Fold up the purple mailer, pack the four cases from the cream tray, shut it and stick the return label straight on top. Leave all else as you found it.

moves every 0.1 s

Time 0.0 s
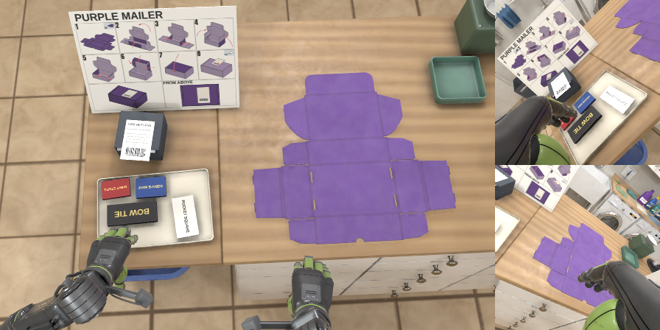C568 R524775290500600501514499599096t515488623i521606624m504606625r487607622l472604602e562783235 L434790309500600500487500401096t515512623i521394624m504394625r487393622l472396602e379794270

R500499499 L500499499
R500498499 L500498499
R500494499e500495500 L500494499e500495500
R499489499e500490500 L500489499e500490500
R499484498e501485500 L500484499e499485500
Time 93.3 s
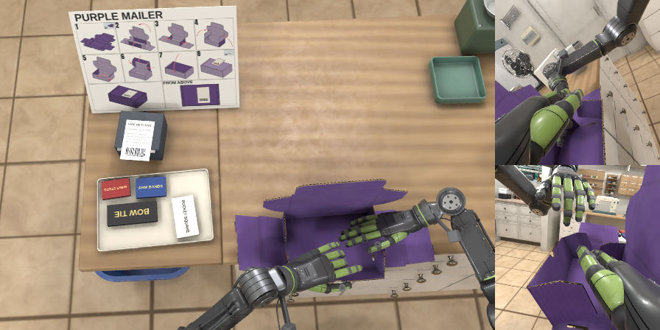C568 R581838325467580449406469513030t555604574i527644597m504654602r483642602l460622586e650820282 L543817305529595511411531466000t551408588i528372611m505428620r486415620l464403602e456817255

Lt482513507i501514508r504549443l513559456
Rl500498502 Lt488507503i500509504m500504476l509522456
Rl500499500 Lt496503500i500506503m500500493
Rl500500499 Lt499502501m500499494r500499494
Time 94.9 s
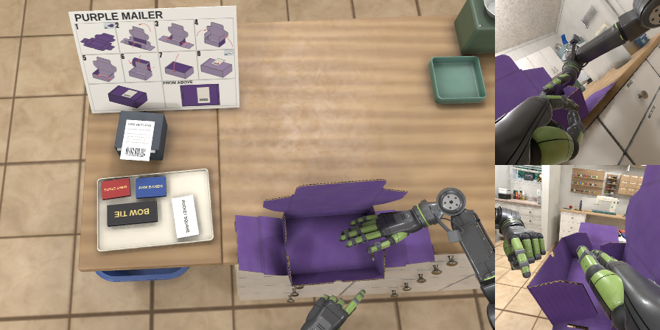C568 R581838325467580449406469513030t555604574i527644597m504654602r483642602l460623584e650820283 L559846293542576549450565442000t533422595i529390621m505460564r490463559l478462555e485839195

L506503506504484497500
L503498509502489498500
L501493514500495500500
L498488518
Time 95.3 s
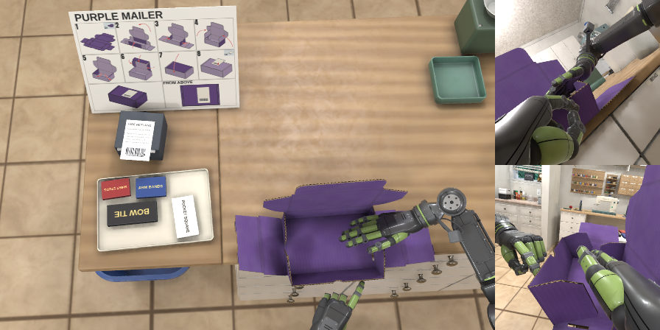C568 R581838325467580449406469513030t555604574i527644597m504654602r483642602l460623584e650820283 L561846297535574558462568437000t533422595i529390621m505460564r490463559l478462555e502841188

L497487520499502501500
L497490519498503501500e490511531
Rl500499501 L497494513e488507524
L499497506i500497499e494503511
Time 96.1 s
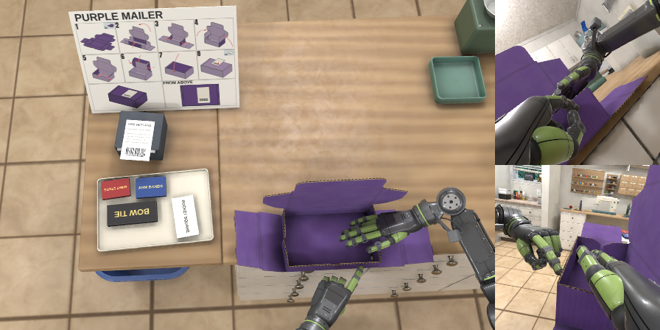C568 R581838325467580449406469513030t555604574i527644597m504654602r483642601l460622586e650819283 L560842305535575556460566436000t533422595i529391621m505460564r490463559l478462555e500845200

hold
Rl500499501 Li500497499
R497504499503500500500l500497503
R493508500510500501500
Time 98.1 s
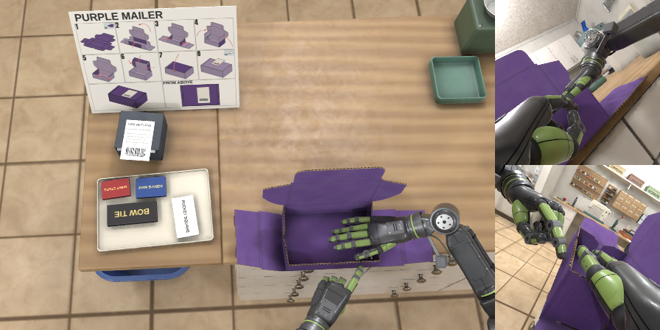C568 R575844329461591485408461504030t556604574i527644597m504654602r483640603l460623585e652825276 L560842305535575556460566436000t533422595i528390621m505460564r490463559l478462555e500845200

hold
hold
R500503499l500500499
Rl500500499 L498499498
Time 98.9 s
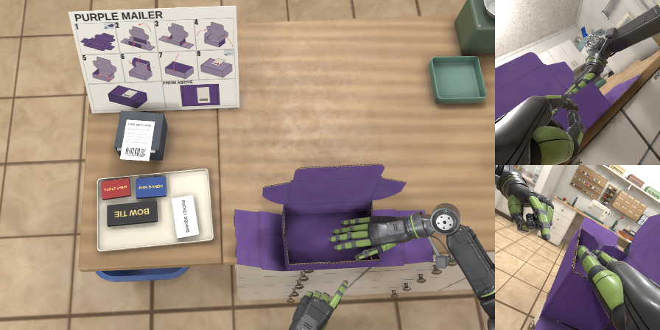C568 R575844329461591485408461504030t556604575i527644597m504654602r483642601l461621588e652825276 L547844296539573556459568439000t533422595i528390621m505460564r490463559l478462555e482837192

Rl499502496 L450502492501503500500
L448502495500502500500
Rl500502497 L448501497500502500500
Rt499500500l500502497 L448501497501502500500
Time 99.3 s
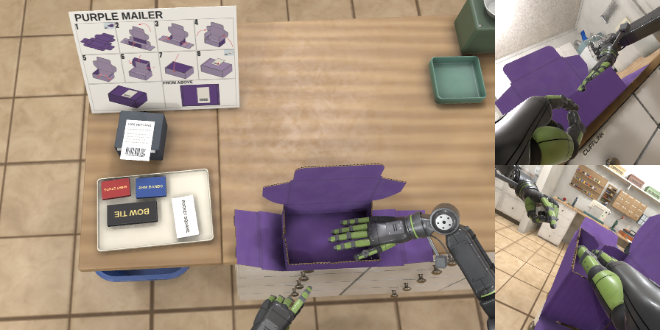C568 R575844329461591485408461504030t556604575i527644597m504654602r483642601l460621588e652825276 L524844294541573555457569442000t533422595i528390621m505460564r490463559l478462555e453815194

L448502497
Rl499502496 L449502497501501500500
Rl499503496 L450501500500502501500
Rt499501500l499503495 L450501505500502501500
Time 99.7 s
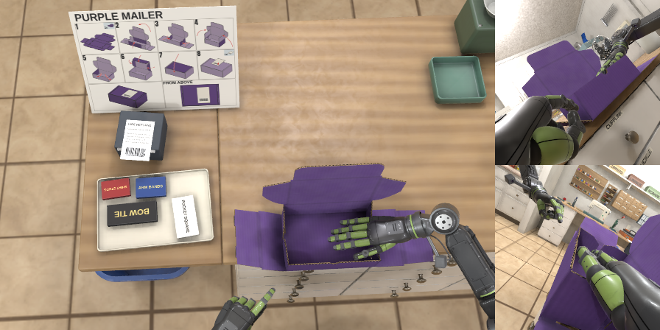C568 R574844329461591485408461504030t555604574i527644597m504654602r483642601l460621587e652825276 L502845294543572554455569443000t533422595i528390621m505460564r490463559l478462555e436788202

Rt501500500 L451501510500502501500e489468518
Rl500502495 L453501512499502501500e496486509
Rl500503494 L467501512499502501500e498495506
Rl499503494 L485500511499502501500e498499510
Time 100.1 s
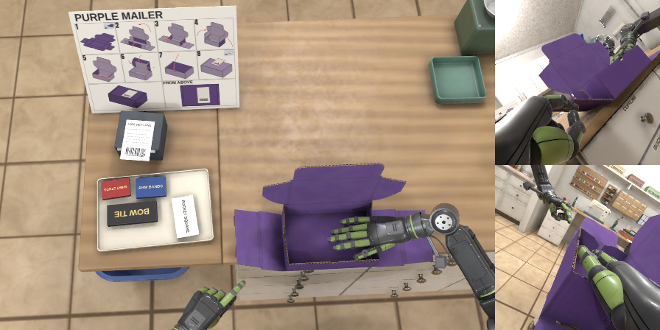C568 R574844329461591485408461504030t555604574i527644597m504654602r483642601l460624583e652825276 L486845299545573552453569445000t533422595i528390621m505460564r490463559l478462555e433779209

Rl499502497 L495500511
L497500511499501501500
Rl500499501 L496499511500501501500e498493520
Rl500499502 L495499511500501501500e499496515
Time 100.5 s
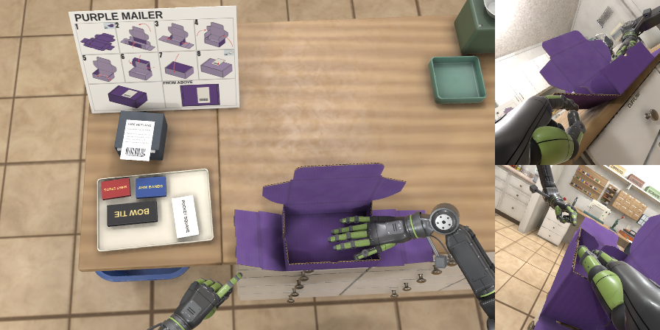C568 R574844329461591485408461504030t555604574i527644597m504654602r483642601l459625581e652825276 L484846304545573551451568445000t533422595i528390621m505460564r490463559l478462555e432777216

Rl501499502e499501499 L496499511500502501500e500505507
Rl501499502 L499497515499504501500e502516503
Rr500499500l501499502 L503492521498507502500e503522503
Rr499503496l500499502 L504490525498508502500e504525508
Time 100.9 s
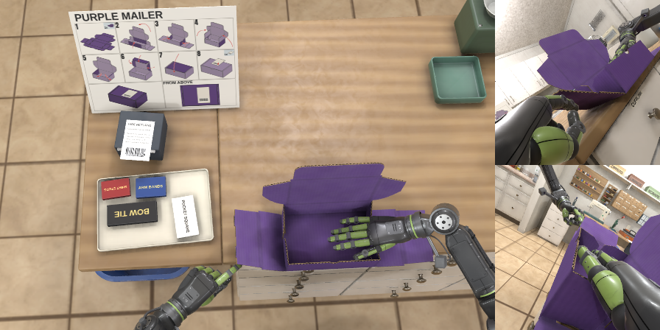C568 R574844329461591485408461504030t555604574i527644597m504654602r483640603l460624583e652825276 L484844312547575546446566448000t533422595i528390621m505460564r490463559l478462555e433782218

Rl500498503 L507484524497511504500e503519515
Rl500498503 L512477520496516506500e502512521
Rr500504495l500498503 L514473518495519508500e503512526
L513475517494520510500e506516533
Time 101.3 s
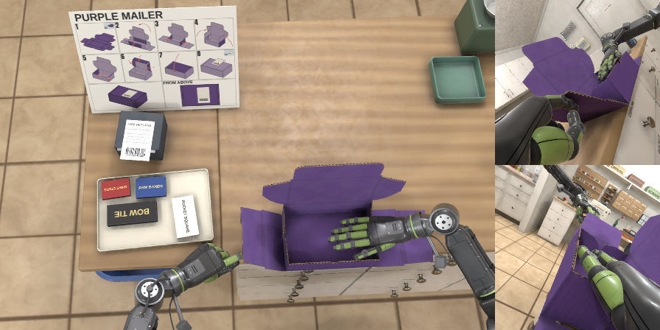C568 R574844329461591485408461504030t556604574i527644597m504654602r483642601l460622587e652825276 L488836320549582529429557459000t533422595i528390621m505460564r490463559l478462555e434790226

L513478517494521512500e510518541
Rl500500499 L515480518495521512500
Rl500500499 L517481518495521513500i500500501
Rl500500499 L520482516496520514500
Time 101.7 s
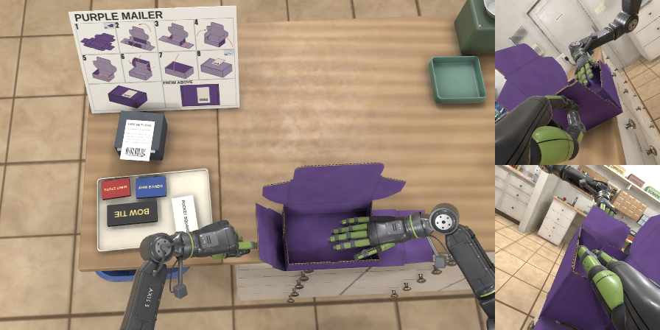C568 R574844329461591485408461504030t556604574i527644597m504654602r483642601l460621587e652825275 L494828327539592508410540481000t533422595i529390622m505460564r490463559l478462555e440796246

Rl500501499 L523483515498518513500
L525487512499513511500i501499499
L522490509499508508500i501500500
Rl500501499 L513494504500504504500i500500499
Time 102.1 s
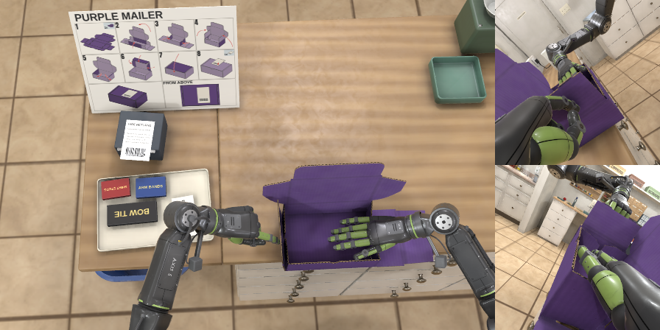C568 R574844329461591486408461504030t556604574i527644597m504654602r483642601l460622586e652825275 L503824332526597500403526496000t533422595i529392622m505460564r490463559l478462555e447795263

Rr500499500 Li500498499
Rr500503496
Li500496499
hold
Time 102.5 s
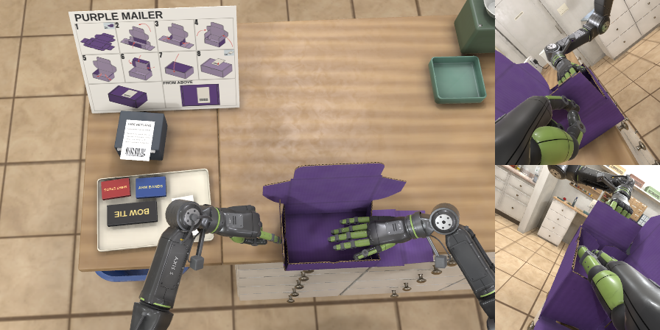C568 R574844329461591485408461504030t555604574i527644597m504654602r483642602l460623585e652825275 L503824332526597501403526497000t533422595i529391622m505460564r490463559l478462555e448795264

Rr499504495 Li500497499
Rt500499501 L503499500
hold
Li500498499
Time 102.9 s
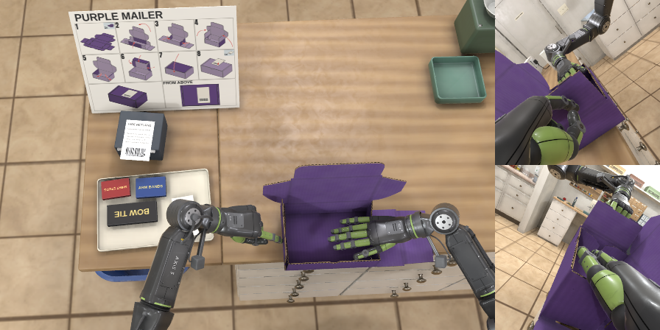C568 R574844329461591485408461504030t555604575i527644597m504654602r483642601l460623585e652825275 L503824332526597501403526497000t533422595i529390621m505460564r490463559l478462555e448795264

Rt501500500r500499500
Rt500501500r500503496 Li499498499
Rt500501500
Rt501500500l500499500
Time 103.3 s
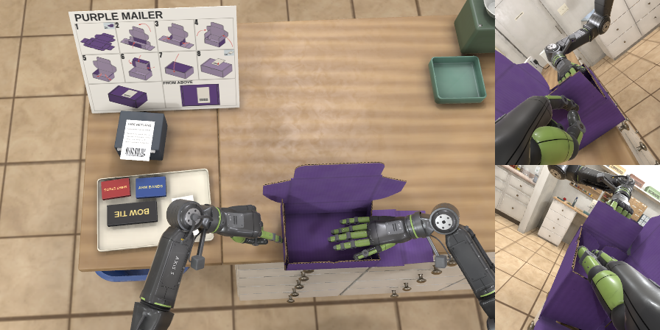C568 R574844329461591485408461504030t555604575i527644597m504654602r483642602l460623585e652825275 L503824332526597501403526497000t533422595i528390621m505460564r490463559l478462555e448795264

hold
Rt499500500
Rt502499500l500499501 Lt500502502i500501500m500500501
Rt501499500r500499500l500500501 Lt499515515i498502501m500502511r500502504l500501501
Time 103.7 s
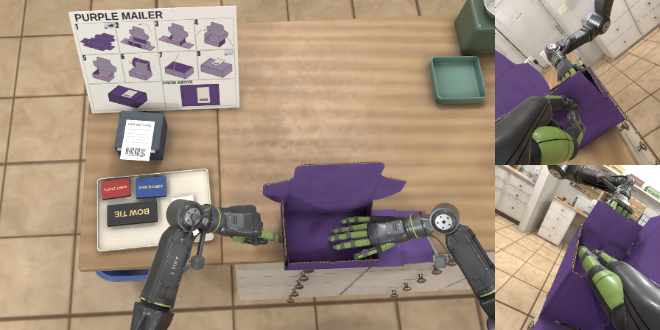C568 R574844329461591485408461504030t555604574i527644597m504654602r483642601l460622586e652825275 L503824332526597501403526497000t533423595i528390621m505460564r490463559l478462555e448795264

Rt502499500r500503496 Lt493547531i496503503m500490541r500504524l502505514
Rl500499501 Lt486574528i494503502m499459557r498475557l500495540
Rt502499500l500501499 Lt486572515i495505503m499435548r497438558l496461552
Lt488550500i497502501m499443523r498434538l491430533
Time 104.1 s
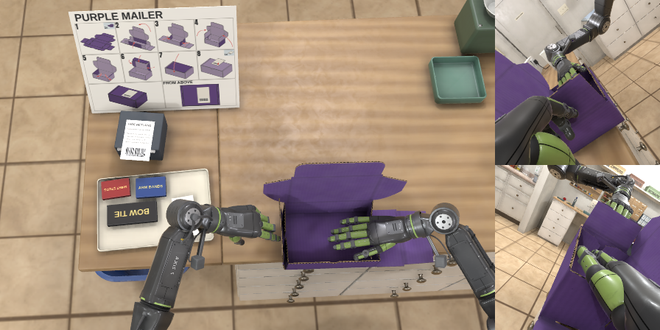C568 R574844329461591485408461504030t556603574i527644597m504654602r483642601l460622586e652825276 L503824332526597501403526497076t520496627i522397625m505414625r488428622l478446604e448795264

Rl500501499 Lt494525495i498498499l496442511
Rt503499500l500501499 Lt497510497m500488499r500482498
Lm500493499r500490498l500491496
Lm500494499l499494497
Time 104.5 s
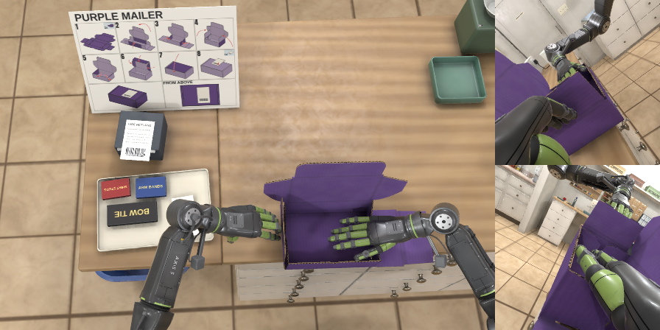C568 R574844330461591485408461504031t558603574i527644597m504654602r483642601l460624584e652825276 L503824332526597501403526497096t515512623i521397625m504394626r488396622l473400604e448795264

Rt499500500
Rl500499501 Lm500497499
Lt500497501i500499500m500499499r500501500
Rt497502500 L504497498500500496500t500495501i500502500m500505499r500505500l501503502
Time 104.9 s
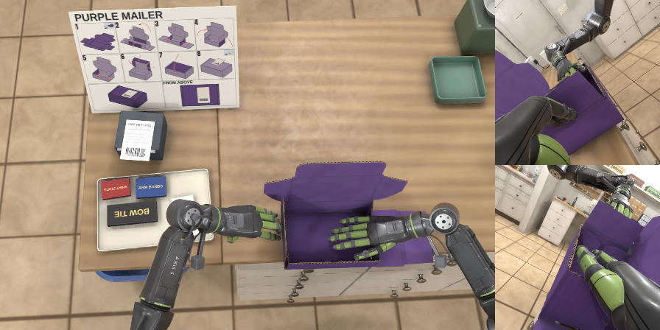C568 R574844330461591485408461504031t556603574i527644597m504654602r483642601l460623585e652825276 L504824332527596501404527497096t515511623i521397625m504393625r488394622l472396602e448795264

L509494498500501489500m500506500
Rt496502500r500499500 L513492498501501485500t500496501i500501500m500501500l500503502
Rt499500500r499503496 L514493498501501484500i500501500m500503501l499500500
Rt501499500 L514496499501501484500t500494500i500505500m500506500r500504500l500503501
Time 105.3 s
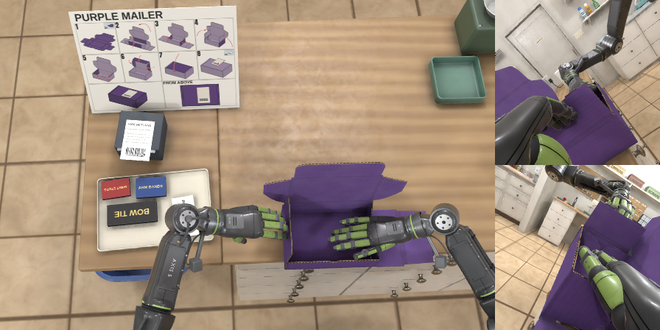C568 R574844329461591485408461504029t553605574i527644597m504654602r483640603l460623585e652825275 L509821331547588501412547498092t515507624i521400625m504399625r488399622l472399604e449799262

L514501500500500485500m500505500l500504502
Rt501499500 L515504499500500486500i500503500m500505500r499504500l500504502
Rt501499501r500503496 L515505499501500486500t500495501i500502500m500502500r499508500l500504502
Rt502499501 L515505499501500489500t500484501i500508501m500505500r500508500l500504502
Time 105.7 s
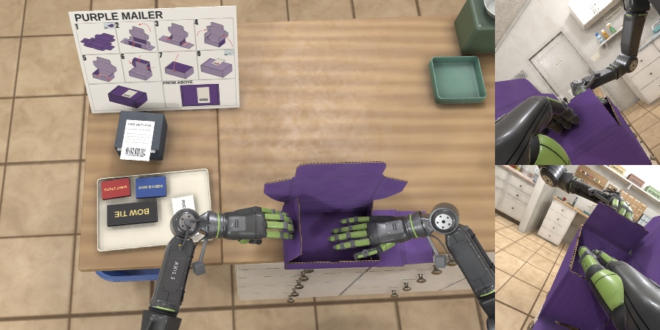C568 R574844330461591485408461504030t554604574i527644597m504654602r483642601l460623585e652825276 L516823331565576501424565499078t515500625i520407626m504406625r487406622l472405607e452806261

Rt503499501 L514505499500500493500t501471499i500514500m500508499r500506500
Rt502499500 L514504499500500496500t502462495i500519500m500511500
Rt499500500 L514506500500500498500t502469493i500519498m500512499r500505500l500502501
L513506500500500501500t499515500i501498499m500504500r500506500l500504501
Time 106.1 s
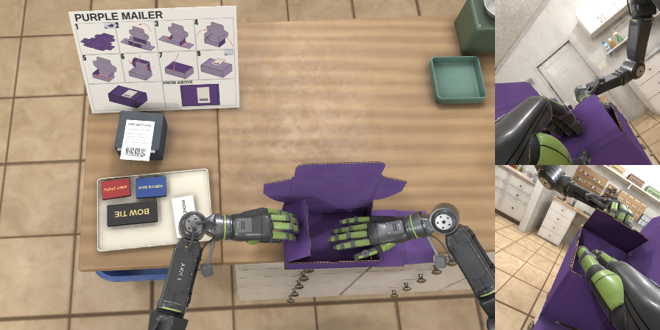C568 R574844329461591485408461504030t555604574i527644597m504654602r483642601l460623585e652825276 L521824331570572501428570499024t517461620i520426625m504418625r487412622l472409609e455809262

Rt499501500 L511506500500500505500i501491499
R501503498498500500500t499501500 L509505499500500508500i501487500m500498501l500502500
R502503497496500500500 L509504499500500509500t499505501i500495501m500503501r500505500l500504500
R502502498495500500500t499500500 L509504499500500511500i500503500m500505501r500506500l500508500
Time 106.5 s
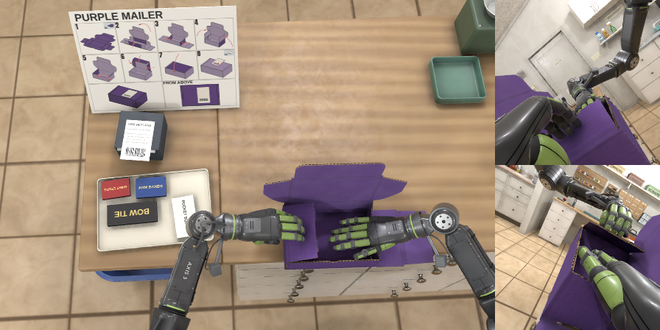C568 R575844329461591483408461505029t554605574i527644597m504654602r483642601l460623585e652825276 L524827331562579501421562499055t515488624i521415625m504419625r487418622l473418611e455808263

R502502499494500500500t501499500 L507503499499500513500i500506500m500505501r500505500l499503499
R502502499493500499500 L506503500499500515500i500505500
R502502499492501499500 L505504500500500515500i500501500m500503500r500501500l499495498
R502502499493501500500t501500500 L505506500500500515500t500497499i500502500m500501500r500502500l500500499
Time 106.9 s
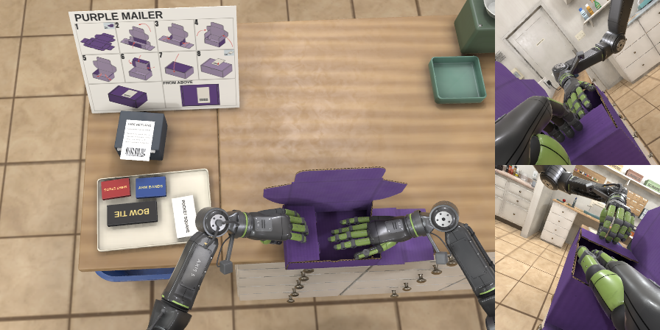C568 R575844328461589477408462508030t555604574i527644597m504654602r483642601l460623585e651825277 L526828331544590501410544498048t515485625i521421625m504422625r487421622l472419609e454804266

R502502500495500500500 L505509499499500515500t501488498i500506499m500503499
L504511499499500516500t500493499i500504500m500501500r500505500l500506500
L504512499499500516500
L504513500499500516500t499506501i500499501r500500499l500501500
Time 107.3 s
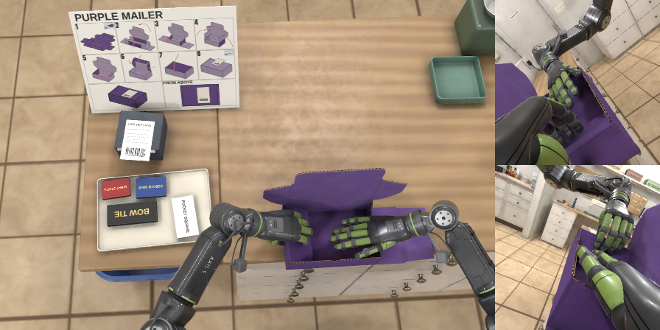C568 R575844328462589476408462508030t556604574i527644597m504654602r483642601l460623585e651825277 L526833331523597500403523498039t515477624i521424625m504423625r488426622l472424609e455800270

L504514500500500515500m500501501r500498500l500498500
L503515499500500514500r500497500
L503515499500500514500t500499500m500500501r500501500l500501500
L502510499500500511500t501495500i500503500m500501500r500505500l500505500
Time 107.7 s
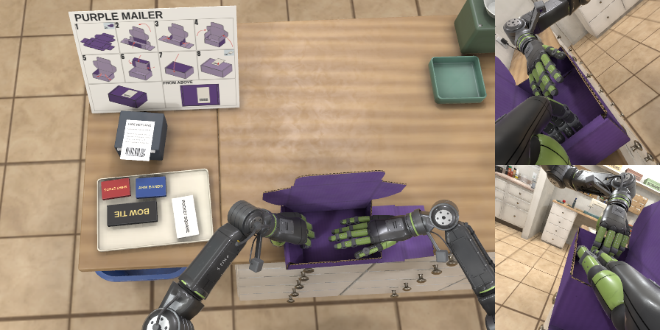C568 R575844328462589476408462508030t556604574i527644597m504654602r483642601l460623585e651824277 L527840331502600500400502498044t515481624i521423626m504423626r487424621l472423609e458798274

L499504499t501492499i500505499m500502499
L497500499t501492499m500503499r500504500l500504500
L496499499i500505499m500503499r500503500l500503500
L495499499m500503500r500503500
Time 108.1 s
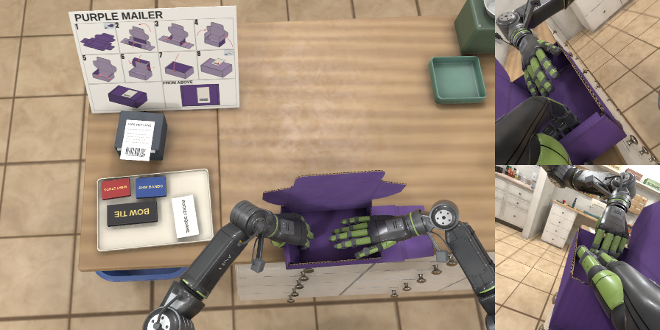C568 R575844328462589475408462508030t556604574i527644597m504654602r483642601l460623585e651824277 L526840331500600500400500498033t516474623i521426625m504426625r487429622l472428609e458797274

L496499499t500497500i500504500r500503500
L496499499i500504500m500502500r500501500l501502500
L496498500t500496500i500505500m500503500r500502500
L496498500t500495499i500506499m500504499l500503500
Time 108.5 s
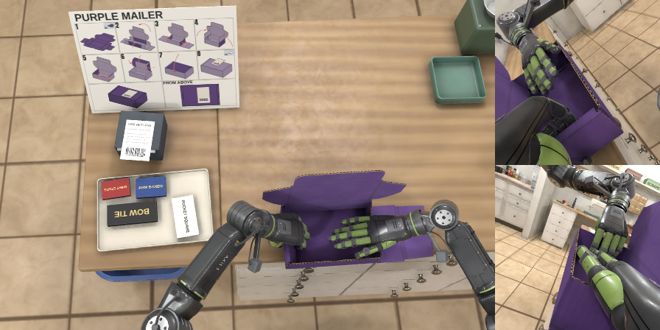C568 R575844328462589475408462508030t556604574i527644597m504654602r483642601l460623585e651824277 L524840331500600500400500498027t516470623i521428625m504428625r487430622l473430609e457797274

L497498499t500494499i499507499
L497498499t500494498i499507498m500504499r500502499l500503500
L498498499t500494499i500507499m500504500r500502499
L498499499t500494499i500507499m500504500l500502500
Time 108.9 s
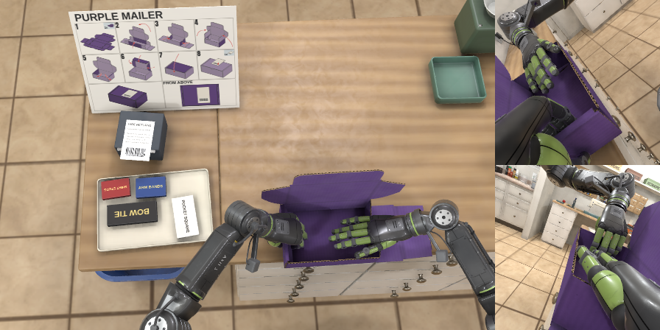C568 R575844328462589475408462508030t556604574i527644597m504654602r483642601l460623585e651824277 L523840331500600500400500498018t516465622i521432625m504432625r487432621l472433609e456797273

L499499499t500494499i500507499
Lt501492497i500509498m500505499l500502500
Lt501490497i500510498m500506499r500501500l500503500
Lt501489496i500511497
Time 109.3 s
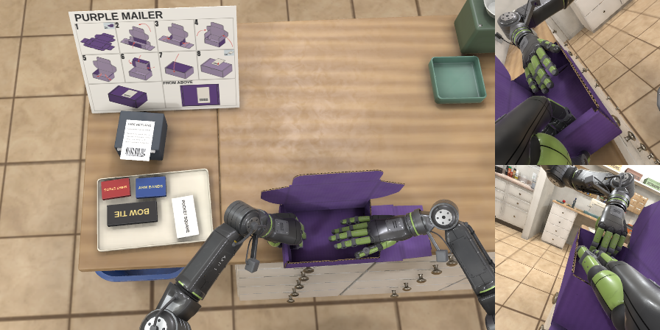C568 R575844328462589475408462508030t556604574i527644597m504654602r483642601l460623585e651824277 L523840331500600500400500498015t516464622i521434625m504434625r487433621l472436609e456797273

Lt501488496
L501499499t501486495i499510497m500505498r500501500l500501500
L502498499t501486495i499510498
Rl499500501 Lt501485494i499510497m500505498r500502500
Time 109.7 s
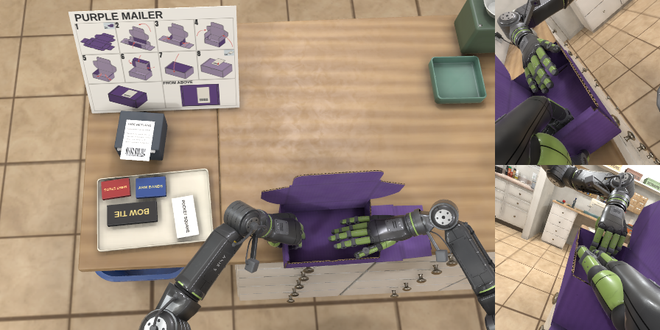C568 R575844328462589475408462508030t556604574i527644597m504654602r483642601l460623585e651824277 L523840331500600500400500498010t516462622i521437625m504437624r487434621l472437609e456797273

Lt502484494i500510497l500501500
Lt502483493i500510497m501504499r500502500
Rl500501499 Lt502483493i500510497m501504499r500502500
Rl501500500 Li500511497m500504499l501501500
Rl500501499 L502499499t502483493m500505499r500502500l501502500
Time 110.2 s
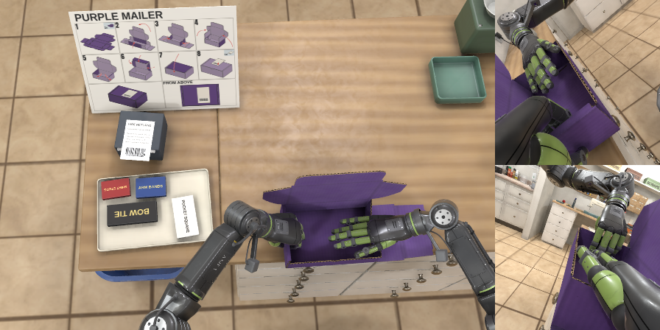C568 R575844328462589475408463508030t556604574i527644597m504654602r483642601l460623585e651824277 L523840331500600500400500498005t516459621i521439624m504439624r487437621l472438609e456797273

L501500499500501496500t502482492i499512496r500502500
L499502499500501489500t501486495i499510497m500504499l500502500
Rl501499501 L498504499500500484500t501490497i499508498m500503500
Rl501499501 L497505499501500483500t501493498i500506498m500502499
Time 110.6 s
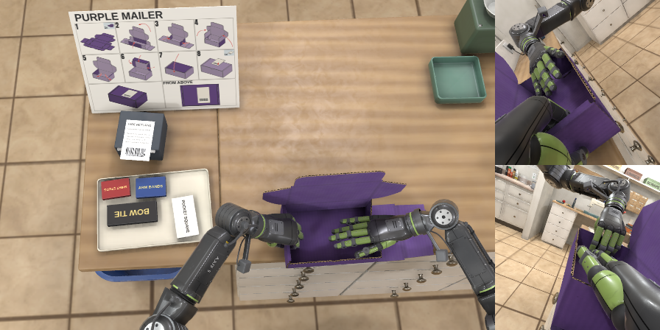C568 R575844328462589475408463508030t556604574i527644597m504654602r483642601l460624585e651824277 L523840331514599500401514498004t516458622i521439625m504439624r487439621l472439609e455800270

L497507499501500483500t501495498i500505498
L496508499500499483500t500497499m500501499
L496510500500499487500t500498499i500504499
L496512500i500502500m500499501l501502499
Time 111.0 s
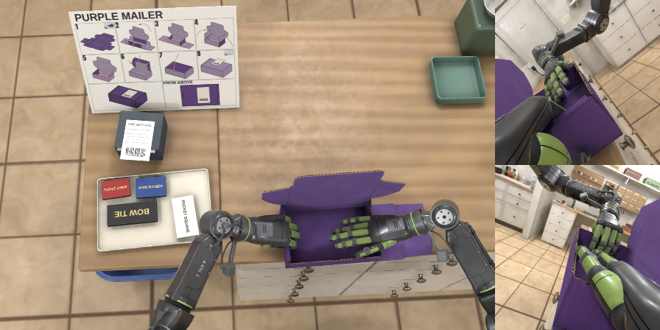C568 R575844328461589474408462509030t555604574i527644597m504654602r483642601l460623585e651824277 L523841331536593501407536500008t516463623i521440624m504440624r487439621l472437610e455805266

Rl500499500 L497512499i500503500m500500501
L497512499t499494499i500503499
L497512499498499498500l500501500
Rl500499501 Lt499495499l499500500
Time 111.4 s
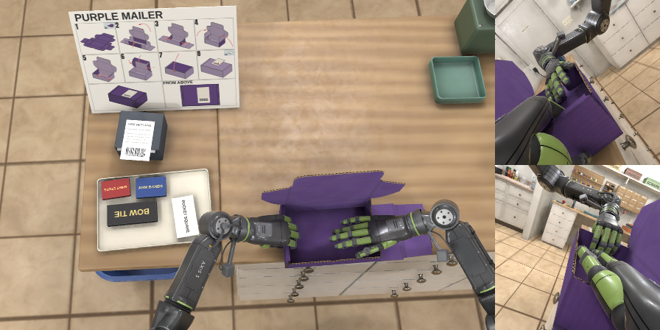C568 R575844328462589474408462509030t555604574i527644597m504654602r483642601l461622585e650824277 L523842332536593502407536500010t516464623i521439624m504440625r487439621l473437609e455805266

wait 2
Ll500501500
Lt500494498
Lt500488496i499507499m500501499
Lt501484495i499509498m500503499r500501500
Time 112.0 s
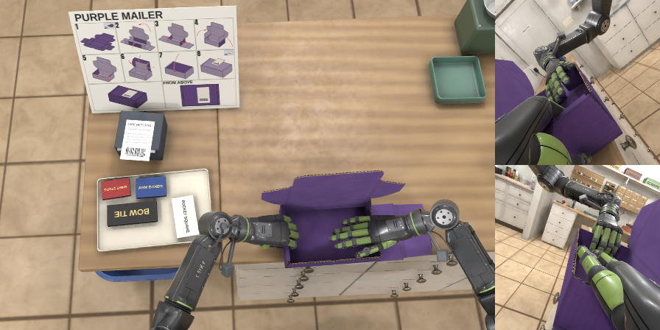C568 R575844328462589474408462509030t555604574i527644597m504654602r483642601l461621586e650824277 L523842332537593502407537500009t516464623i521438625m504440624r487439621l472435609e455805266

Rl499501500
Lt501484494m500502499
L497512499r500501500
Rl500501498
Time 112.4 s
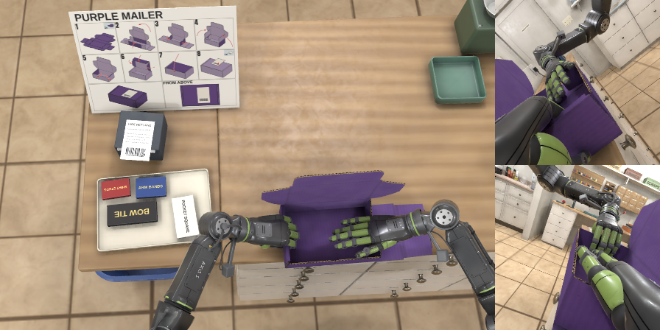C568 R575844328462589474408462509030t555604574i527644597m504654602r483642601l460622586e650824277 L523842332536593502407536499008t516463623i520440624m504442624r487440621l472435609e455805266

hold
Rl500502498
Rt501499501l500501499 L497513499
hold
Rl500501499
